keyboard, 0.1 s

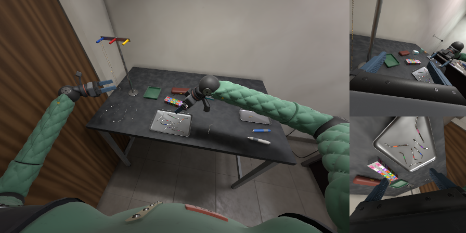R 44 510 510, -50 83 24, -55 -9 -83, 110. L -361 443 616, 86 7 50, 50 -25 -83, 110. Camera 656, 0 76 65, 100 0 0

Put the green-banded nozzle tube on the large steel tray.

esc
